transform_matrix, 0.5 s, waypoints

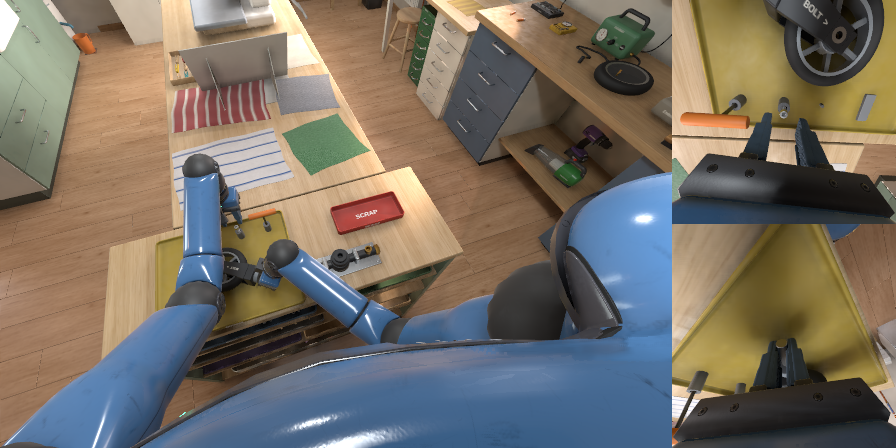R 436 82 36, 20 32 -93, -86 51 0, 13. L 621 141 113, 0 0 -100, 12 99 0, 35. Base. Camera 95 -21 840, 49 -16 -86, -31 -95 0
right matrix: -0.473 -0.859 0.195 0.436 -0.797 0.511 0.321 0.082 -0.376 -0.004 -0.927 0.036; gripper: 0.013
left matrix: -0.993 0.115 0.002 0.621 0.115 0.993 -0.003 0.141 -0.003 -0.003 -1.000 0.113; gripper: 0.035
base: 0.000 0.000 0.000

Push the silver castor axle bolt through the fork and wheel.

right matrix: -0.472 -0.860 0.196 0.436 -0.797 0.511 0.322 0.083 -0.378 -0.004 -0.926 0.037; gripper: 0.000
left matrix: -0.993 0.116 0.002 0.622 0.116 0.993 -0.003 0.141 -0.003 -0.003 -1.000 0.076
